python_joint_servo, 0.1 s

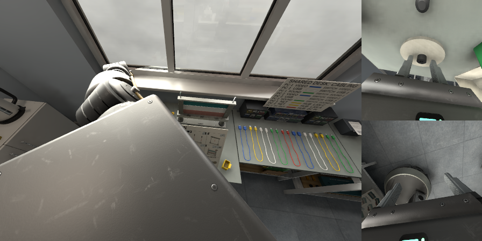R joints 14 48 -117 81 7 -31 149, 59 -401 654, 0 0 -100, -71 -71 1, 110. L joints 30 69 -123 77 -15 21 -34, 36 539 776, -34 -37 -86, 74 -68 0, 44. Torso joints 924. Base. Head 55 57. Camera 91 58 1607, 32 45 -83, 82 -58 0
right.servo_j([0.244, 0.840, -2.042, 1.412, 0.127, -0.550, 2.599])
right.gripper.move(0.110)
left.servo_j([0.518, 1.211, -2.146, 1.343, -0.258, 0.364, -0.594])
left.gripper.move(0.044)
torso.move(0.924)
base.move(0.000, 0.000, 0.000)
head.move(0.958, 0.988)

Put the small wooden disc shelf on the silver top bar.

left.servo_j([0.518, 1.211, -2.146, 1.344, -0.257, 0.361, -0.593])
left.gripper.move(0.004)
